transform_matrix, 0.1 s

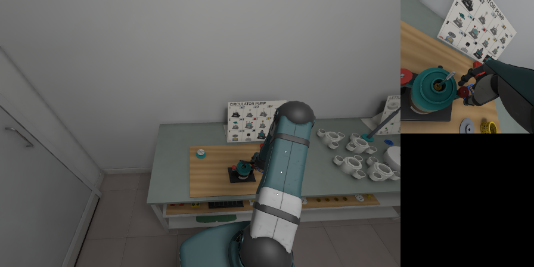R 499 -258 871, -1 0 -100, 85 -53 -1, 5, tips -2 33 124, 31 60 125, 5 45 77. Camera 19 158 1739, 67 -12 -73, -18 -98 0
matrix: 0.530 0.848 -0.006 0.499 0.848 -0.530 0.002 -0.258 -0.002 -0.007 -1.000 0.871; gripper: 0.005; thumb: -0.002 0.033 0.124; index: 0.031 0.060 0.125; middle: 0.005 0.045 0.077

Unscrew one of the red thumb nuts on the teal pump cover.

matrix: 0.529 0.849 -0.005 0.499 0.849 -0.529 0.003 -0.258 0.000 -0.006 -1.000 0.871; gripper: 0.015; thumb: 0.009 0.025 0.124; index: 0.020 0.068 0.125
